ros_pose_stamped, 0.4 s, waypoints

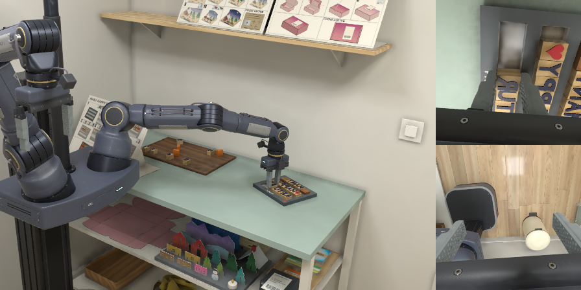R 388 -402 500, 0 0 -100, 0 -100 0, 110. L 532 589 41, 0 0 -100, 44 90 0, 29. Base. Camera 1218 -1094 892, -46 81 -36, 86 51 5
right_pose: {position: {x: 0.3878, y: -0.4019, z: 0.5003}, orientation: {x: -1.000, y: 0.000, z: 0.001, w: 0.000}}
right_gripper: {position: 0.1100}
left_pose: {position: {x: 0.5320, y: 0.5888, z: 0.0407}, orientation: {x: 0.226, y: 0.974, z: -0.002, w: 0.000}}
left_gripper: {position: 0.0289}
base: {forward: 0.0000, left: 0.0000, turn_left: 0.000}

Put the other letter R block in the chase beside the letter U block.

right_pose: {position: {x: 0.3871, y: -0.4013, z: 0.5009}, orientation: {x: -1.000, y: 0.000, z: 0.000, w: 0.001}}
left_pose: {position: {x: 0.5339, y: 0.5886, z: 0.0312}, orientation: {x: 0.225, y: 0.974, z: -0.001, w: 0.000}}
left_gripper: {position: 0.0439}
base: {forward: -0.0007, left: 0.0000, turn_left: 0.000}
